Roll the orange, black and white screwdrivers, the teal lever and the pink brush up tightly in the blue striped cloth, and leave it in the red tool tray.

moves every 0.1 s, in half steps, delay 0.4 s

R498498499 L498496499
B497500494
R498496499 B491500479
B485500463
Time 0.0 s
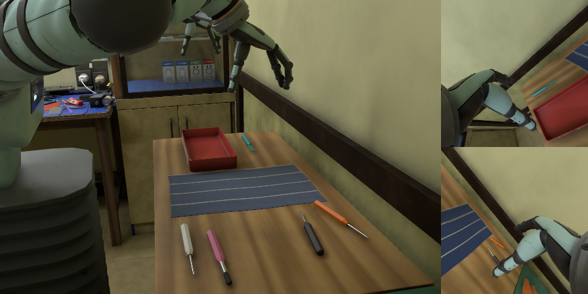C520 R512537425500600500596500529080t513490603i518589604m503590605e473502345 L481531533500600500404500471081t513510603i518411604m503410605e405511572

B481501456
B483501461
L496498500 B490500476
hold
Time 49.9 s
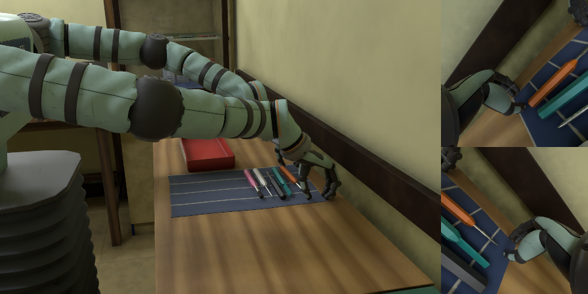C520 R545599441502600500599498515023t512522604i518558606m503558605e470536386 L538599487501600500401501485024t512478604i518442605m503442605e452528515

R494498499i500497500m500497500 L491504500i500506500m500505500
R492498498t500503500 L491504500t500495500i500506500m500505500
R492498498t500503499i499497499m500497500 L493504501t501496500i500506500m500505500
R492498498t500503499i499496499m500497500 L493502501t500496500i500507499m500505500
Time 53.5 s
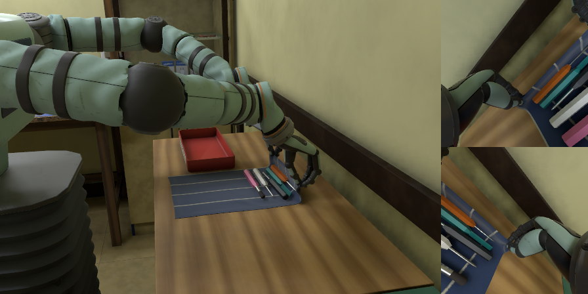C520 R535590439500600500599500515000t514537602i518548604m503546604e471530374 L527590485500600500401500485000t512467605i516458605m503459606e450517526

R467474494t500508497 L466474496
R465478493501500498500m500499499 L464480495501500498500
R461490493500500496500 L461490493502500496500
R456502493501500494500 L456502493501500494500e495496509
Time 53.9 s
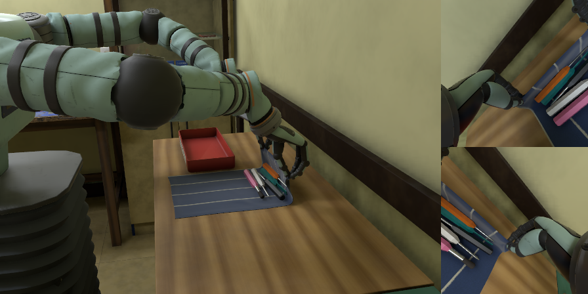C520 R528585438500600500599500515000t514537603i518548605m503545604e471527369 L521585484500600500401500485000t511467605i516458605m503459606e448512530

R458514494502500492500 L458514494502500492500e495502509
R461522493502500492500 L462522495502500492500e498516508
R464528495500500491500 L464528495500500491500e499522506
R471530496500500491500 L468530496502500492500
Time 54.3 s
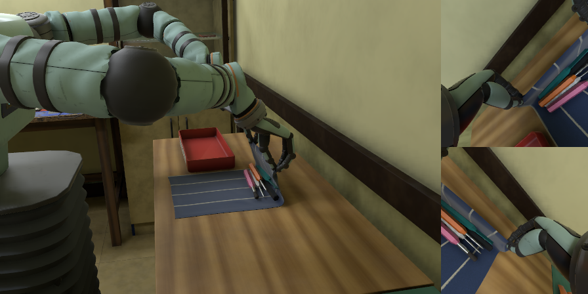C520 R521581437502600500599498515000t514537603i518548605m503544603e470524364 L513581483502600500401502485000t512467605i516458605m503459606e446508534

R475530496501500494500 L474530498501500494500i500511496
R477530497502500496500 L478530495500500496500
R483528498500500496500e496516503 L483528498502500496500t503483494
R488526498 L487526500
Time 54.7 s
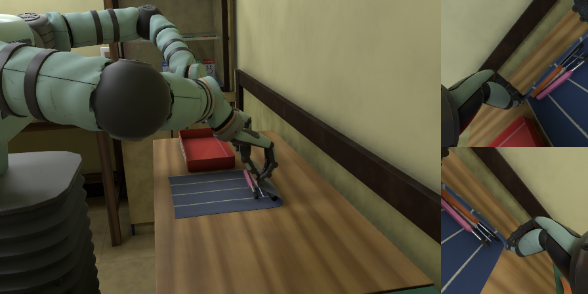C520 R512586436509600502598491515000t514537603i518548605m503544603e469528360 L505586482509600501402509485000t512467605i516458605m503459606e445510536

R489524499 L489526499
R492520498 L491520500
hold
hold
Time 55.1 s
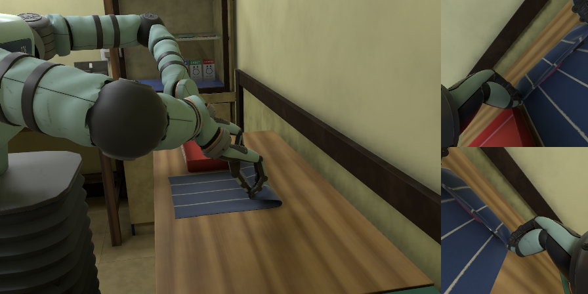C520 R508593435513599502598486515000t514537603i518548605m503544603e467533359 L501593481513599502402513485000t511467605i516458605m503459606e445516536

Lm501506497
hold
Rt500506497 Lt503484494i500509496m501505497
Rt499499499i500498499m500505501 Lt502493497i501501499m501497499
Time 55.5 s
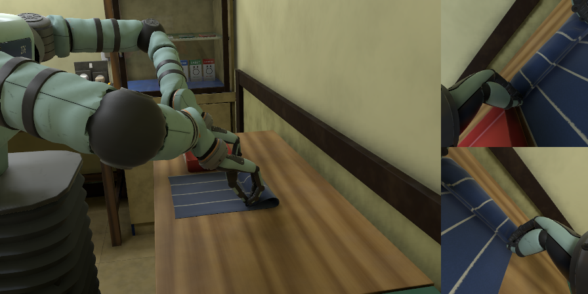C520 R507598435514599502598486515000t514537603i518548605m503544603e467536359 L499598481513599503402513485000t511467605i516459605m503459606e445519536

Rt499489501i500506500m500511502 Lt501506499i502489501m501489499
Rt499485502i500510501m500513502 Lt501512500i501485500m500485500
Rt499486502i500510501 L498498499t501514500i501484499m500486500
Lt500509500i500491499m500492500
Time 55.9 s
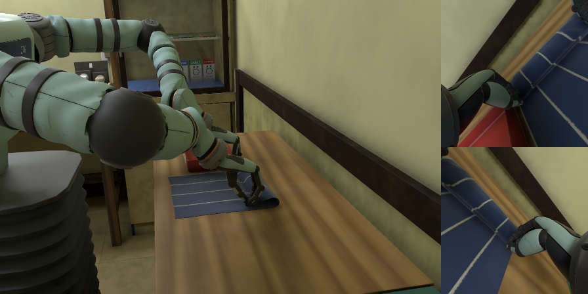C520 R507598435514599502598486515000t514537603i518548605m503544603e467536359 L499598481513599503402513485000t511467605i516458605m503459606e445519536

Ri500502500m500502500 Lt500503500i500497500m500497500
Rt500499500
R497490501 L497490501
R496474500 L496472500
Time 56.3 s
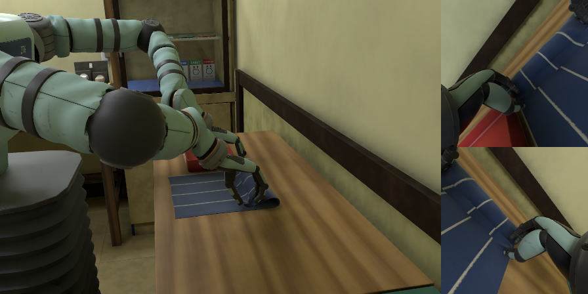C520 R507598435514599502598486515022t513523604i518557605m503557605e467536359 L500598481513599503402513485023t513478605i518443605m503443605e445519536

R483458498 L483458498
R452454492 L452456492e493470512
R422462488501500503500 L423462486499500502500e493474510
R406476486500500509500 L406476484499500506500e493482510
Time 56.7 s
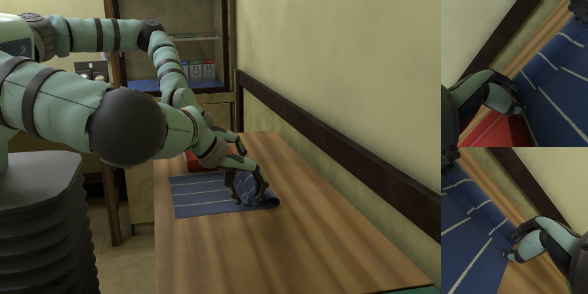C520 R507596435514599502598486515025t513521604i518558605m503558605e467535359 L499596481513599503402513485025t513479605i518442605m503442605e445519536

R399492485497502514500 L402492484498498512500e496492507
R404510485495500518500 L404510485498498517500e502502501
R419522486495500518500 L418522488498500517500e504512497
R441528491 L442528489497500510500e505520496
